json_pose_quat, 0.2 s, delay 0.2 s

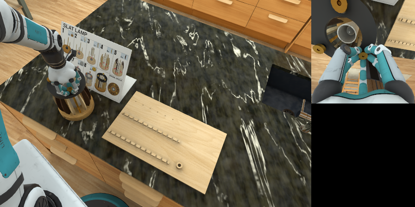R 398 381 230, 0 -1 -100, -50 -87 1, 23, tips 0 -20 147, 19 -7 147, 11 15 147, -12 16 147, -18 -6 146. Base. Camera 205 -214 954, 45 32 -83, 66 -75 7
{"arm": {"position": [0.398, 0.381, 0.230], "rotation": [0.004, 0.966, -0.257, 0.001], "gripper": 0.023, "thumb": [0.000, -0.020, 0.147], "index": [0.019, -0.007, 0.147], "middle": [0.011, 0.015, 0.147], "ring": [-0.012, 0.016, 0.147], "little": [-0.018, -0.006, 0.146]}, "base": [0.000, 0.000, 0.000]}

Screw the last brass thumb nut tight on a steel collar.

{"arm": {"position": [0.399, 0.381, 0.231], "rotation": [0.004, 0.974, -0.227, 0.001], "gripper": 0.031, "thumb": [0.000, -0.023, 0.146], "index": [0.022, -0.008, 0.146], "middle": [0.013, 0.019, 0.147], "ring": [-0.014, 0.019, 0.147], "little": [-0.022, -0.007, 0.147]}}
